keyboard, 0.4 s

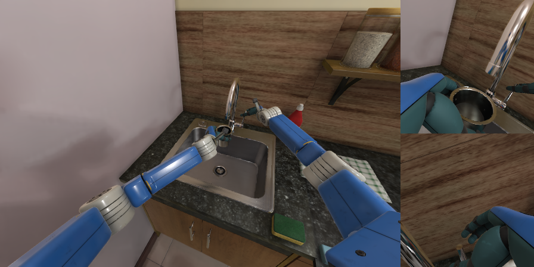R 259 460 760, -60 55 59, 73 6 68, 47, tips 15 15 125, 23 76 126, 4 77 126. L 114 464 569, 75 50 44, 50 0 -86, 53, tips 15 -12 124, 21 -80 125, 4 -81 125. Base. Head -9 38. Camera 1419, 0 62 78, 100 0 0

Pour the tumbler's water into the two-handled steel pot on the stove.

R> d11 r10 s10 z11 thumb 0 4 1 index -2 4 -1 middle 0 4 -1 L> a27 r15 s54 q1 x15
